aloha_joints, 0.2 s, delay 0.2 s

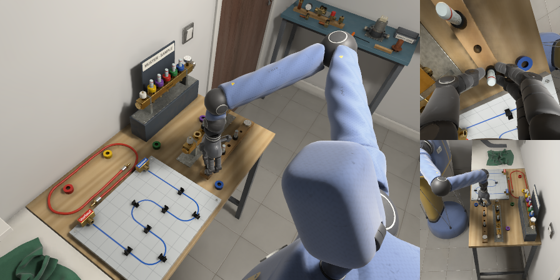R joints 109 50 -125 122 -67 -1 -2, 618 -305 50, 0 0 -100, -94 34 0, 19, tips 0 -22 177, 15 19 179, -15 21 178. Torso joints 734. Camera 85 301 1118, 45 -49 -75, -67 -74 9
[1.899, 0.879, -2.185, 2.137, -1.168, -0.013, -0.030, 0.12, 0.000, -0.022, 0.177, 0.015, 0.019, 0.179, -0.015, 0.021, 0.178, 0.734]

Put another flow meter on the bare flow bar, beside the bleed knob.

[1.899, 0.882, -2.185, 2.139, -1.165, -0.018, -0.058, 0.01, 0.000, -0.011, 0.173, 0.015, 0.010, 0.176, -0.015, 0.012, 0.176, 0.734]
